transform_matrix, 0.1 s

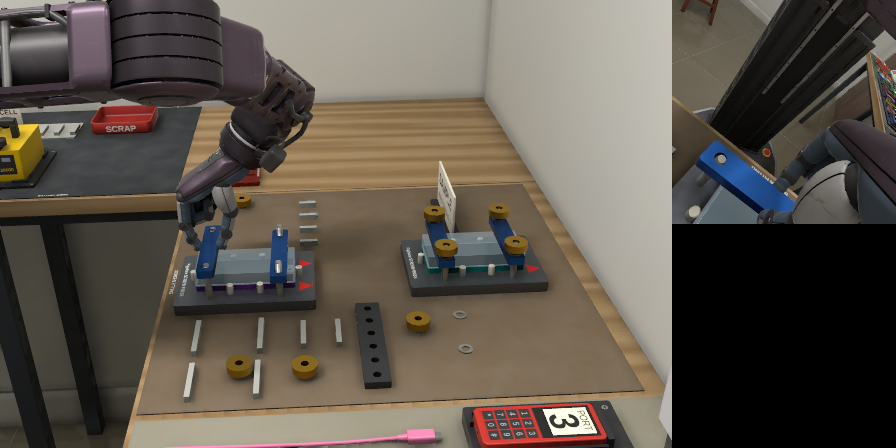R 392 -142 63, 0 -4 -100, -92 39 -1, 7, tips 13 25 104, 13 53 106, 5 38 53, -9 36 47, -18 35 43. Base. Camera 190 -968 537, 36 80 -48, 91 -42 -2
matrix: -0.395 -0.919 -0.005 0.392 -0.918 0.395 -0.036 -0.142 0.035 -0.010 -0.999 0.063; gripper: 0.007; thumb: 0.013 0.025 0.104; index: 0.013 0.053 0.106; middle: 0.005 0.038 0.053; ring: -0.009 0.036 0.047; little: -0.018 0.035 0.043
base: 0.000 0.000 0.000

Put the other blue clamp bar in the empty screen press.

matrix: -0.396 -0.918 -0.004 0.392 -0.918 0.396 -0.036 -0.142 0.035 -0.010 -0.999 0.054; gripper: 0.000; thumb: 0.015 0.038 0.100; index: 0.015 0.041 0.102
